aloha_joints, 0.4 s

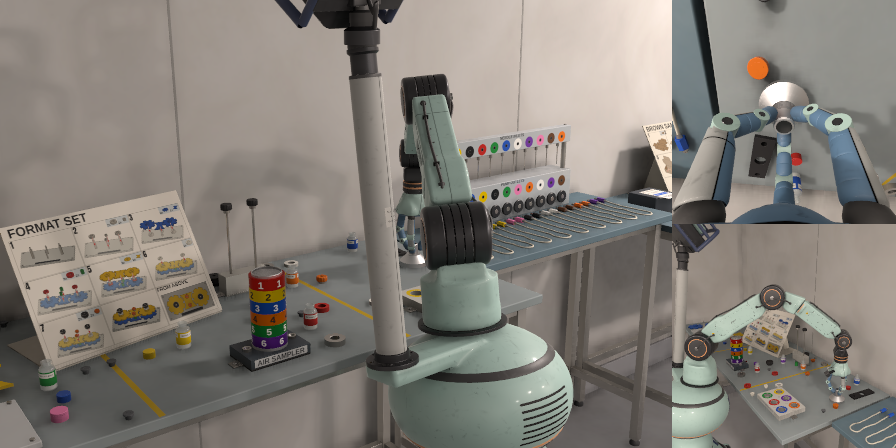R joints 34 43 77 6 54 -107, 480 -339 901, 0 1 -100, 35 94 1, 18, tips 0 -17 146, 15 8 146, -14 9 146. Torso joints 269. Base. Camera -1051 988 1539, 79 -55 -27, -58 -81 -2
[0.601, 0.745, 1.342, 0.109, 0.938, -1.876, 0.12, 0.000, -0.017, 0.146, 0.015, 0.008, 0.146, -0.014, 0.009, 0.146, 0.269, 0.000, 0.000, 0.000]

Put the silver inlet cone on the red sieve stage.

[0.586, 0.611, 1.414, 0.102, 0.995, -1.844, 0.02, 0.000, -0.003, 0.139, -0.003, -0.001, 0.136, 0.003, -0.001, 0.136, 0.269, 0.000, 0.000, 0.000]
